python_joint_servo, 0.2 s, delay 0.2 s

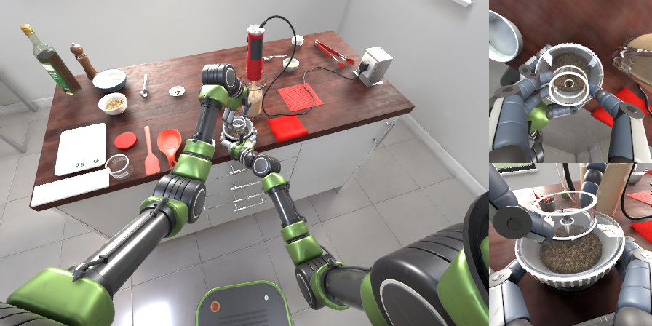R joints -12 3 96 50 -36 51, 692 -74 24, 95 -3 -31, -3 -100 0, 98, tips 0 -58 145, 12 58 147, -12 57 147. L joints -23 45 69 17 -78 155, 698 -75 86, 0 0 -100, 65 -76 0, 47, tips 0 31 145, 12 -32 146, -12 -33 146. Torso joints 633. Base. Head -9 56. Camera 104 -11 696, 55 -8 -83, -15 -99 0
right.servo_j([-0.208, 0.060, 1.683, 0.868, -0.631, 0.887])
right.gripper.move(0.098)
right.move_thumb(0.000, -0.058, 0.145)
right.move_index(0.012, 0.058, 0.147)
right.move_middle(-0.012, 0.057, 0.147)
left.servo_j([-0.402, 0.782, 1.209, 0.298, -1.357, 2.707])
left.gripper.move(0.047)
left.move_thumb(0.000, 0.031, 0.145)
left.move_index(0.012, -0.032, 0.146)
left.move_middle(-0.012, -0.033, 0.146)
torso.move(0.633)
base.move(0.000, 0.000, 0.000)
head.move(-0.149, 0.979)

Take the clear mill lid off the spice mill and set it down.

right.servo_j([-0.209, 0.059, 1.686, 0.865, -0.627, 0.892])
right.gripper.move(0.083)
right.move_thumb(0.000, -0.029, 0.145)
right.move_index(0.012, 0.033, 0.146)
right.move_middle(-0.012, 0.033, 0.146)
left.servo_j([-0.403, 0.821, 1.259, 0.294, -1.441, 2.736])
left.gripper.move(0.032)
left.move_thumb(0.000, 0.007, 0.137)
left.move_index(0.012, -0.011, 0.141)
left.move_middle(-0.012, -0.011, 0.141)
